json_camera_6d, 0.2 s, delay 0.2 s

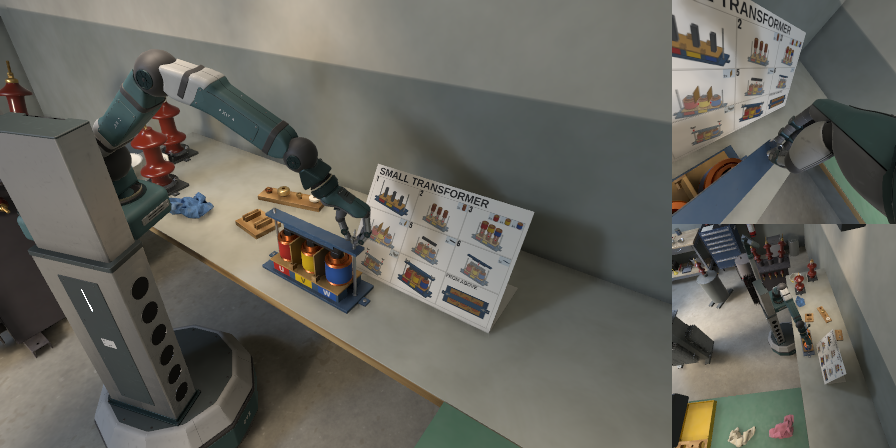R 43 32 1034, 4 82 57, 94 16 -30, 8, tips 16 33 124, 21 57 125, 4 56 126. Base. Camera 814, -4 -82 -57
{"arm": {"position": [0.043, 0.032, 1.034], "rotation": [0.334, -0.547, 0.768, 0.942, 0.161, -0.295], "gripper": 0.008, "thumb": [0.016, 0.033, 0.124], "index": [0.021, 0.057, 0.125], "middle": [0.004, 0.056, 0.126]}, "base": [0.000, 0.000, 0.000]}

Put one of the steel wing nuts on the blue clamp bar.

{"arm": {"position": [0.043, 0.039, 1.038], "rotation": [0.334, -0.547, 0.768, 0.942, 0.161, -0.295], "gripper": 0.000, "thumb": [0.017, 0.045, 0.120], "index": [0.021, 0.051, 0.123], "middle": [0.004, 0.051, 0.123]}, "base": [0.000, 0.000, 0.000]}
